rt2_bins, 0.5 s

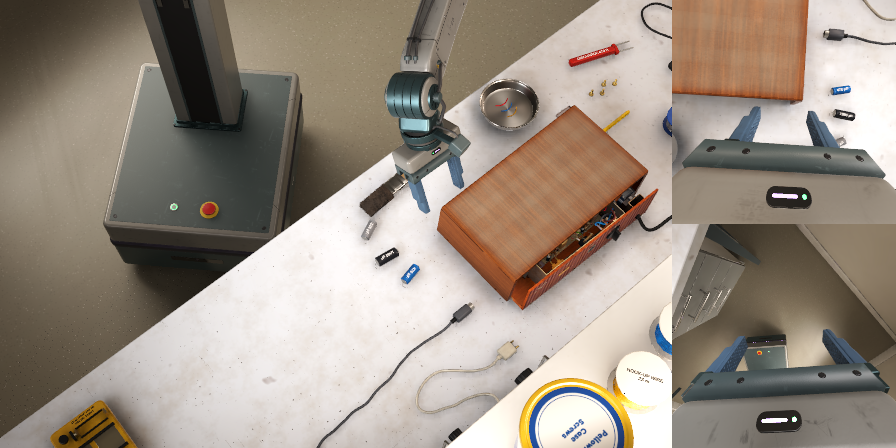R 725 -239 174, 0 0 -100, 0 -100 0, 110. L 457 592 81, 31 29 -90, 69 -72 1, 66. Camera 1223 530 1474, -44 -7 -89, -10 99 -3

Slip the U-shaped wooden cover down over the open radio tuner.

0 128 128 128 128 128 128 0 120 151 133 122 134 124 101
